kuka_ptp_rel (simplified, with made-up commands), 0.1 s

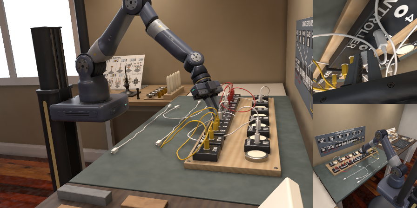R joints 6 53 79 -50 26 77, 657 -141 896, 44 -39 -81, 67 75 0, 12. Torso joints 525. Base. Camera 815 -1194 1187, -34 91 -22, 94 33 -7

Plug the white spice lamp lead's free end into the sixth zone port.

PTP_REL {A1 -0.06, A2 0.25, A3 -0.03, A4 -0.36, A5 -0.10, A6 0.44}
GRIP(0.0)
